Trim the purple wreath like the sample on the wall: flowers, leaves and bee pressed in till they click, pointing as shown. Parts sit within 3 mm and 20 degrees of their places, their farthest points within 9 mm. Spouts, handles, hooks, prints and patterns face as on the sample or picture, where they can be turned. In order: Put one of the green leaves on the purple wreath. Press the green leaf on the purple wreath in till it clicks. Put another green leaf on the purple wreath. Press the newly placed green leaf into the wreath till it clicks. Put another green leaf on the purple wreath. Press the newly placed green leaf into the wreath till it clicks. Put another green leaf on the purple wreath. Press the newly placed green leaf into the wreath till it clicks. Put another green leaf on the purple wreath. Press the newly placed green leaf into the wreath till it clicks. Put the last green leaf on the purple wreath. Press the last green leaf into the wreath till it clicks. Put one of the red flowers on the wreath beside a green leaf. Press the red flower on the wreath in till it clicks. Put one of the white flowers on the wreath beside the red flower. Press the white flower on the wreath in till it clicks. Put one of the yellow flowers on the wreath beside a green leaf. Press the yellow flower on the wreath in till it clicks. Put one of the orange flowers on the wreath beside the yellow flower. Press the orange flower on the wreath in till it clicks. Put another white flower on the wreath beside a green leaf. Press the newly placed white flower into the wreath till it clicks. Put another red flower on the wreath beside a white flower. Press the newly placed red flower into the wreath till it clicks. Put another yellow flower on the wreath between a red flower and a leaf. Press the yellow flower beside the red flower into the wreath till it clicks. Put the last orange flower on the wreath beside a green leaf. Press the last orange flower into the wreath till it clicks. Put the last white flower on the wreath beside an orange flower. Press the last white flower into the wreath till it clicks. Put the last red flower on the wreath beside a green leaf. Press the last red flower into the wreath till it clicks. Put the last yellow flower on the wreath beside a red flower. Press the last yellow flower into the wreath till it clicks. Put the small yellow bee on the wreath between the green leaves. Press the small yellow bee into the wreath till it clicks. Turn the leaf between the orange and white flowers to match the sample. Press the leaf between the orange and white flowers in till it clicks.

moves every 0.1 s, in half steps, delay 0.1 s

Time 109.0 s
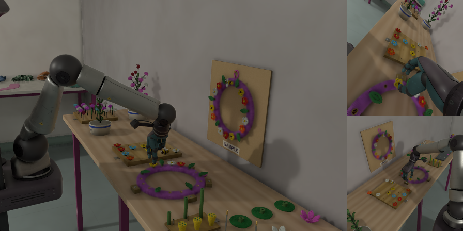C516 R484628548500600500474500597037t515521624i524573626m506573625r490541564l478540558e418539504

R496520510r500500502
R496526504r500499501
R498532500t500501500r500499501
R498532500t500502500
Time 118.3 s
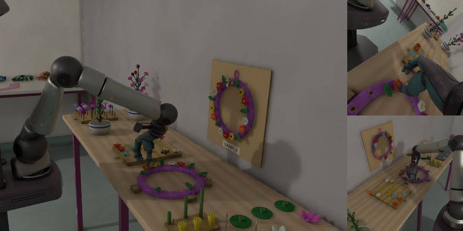C516 R475628541500600499436500577037t515521625i524573625m507573625r490541564l478539558e419540503

R496528502r500499501
R498532500t500501500
R498532500t500502500
hold
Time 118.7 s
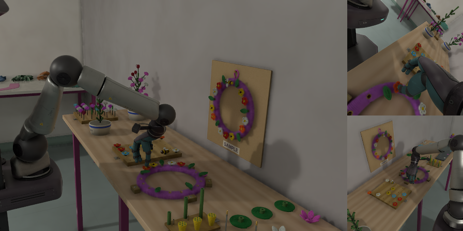C516 R474629542501600499436502577038t515519624i524573625m507573625r490541566l479539559e419539503

Rt500503500
R498530498t500503501
hold
Rt500504501
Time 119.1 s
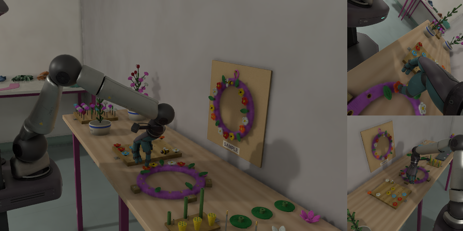C516 R474630542503600497436504577038t515520624i524573625m507573625r490540566l479539559e418539504

R498526500t501504501
R498512500
R498494500t501504501
R498478500
R500466502t501503500i500501500m500501500
R500458516504502502500t501500500
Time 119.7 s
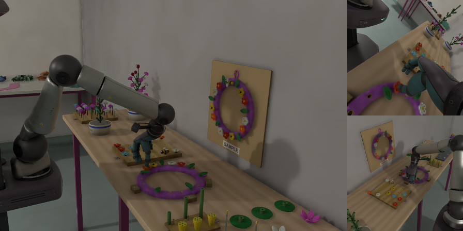C516 R474629542501600498436502577036t515522625i524573625m507573625r490540566l479539559e418539503

R499460536502506502500t500498500
R501468564502512500500t500497500
R502476590502516500500
R504484614502520500500
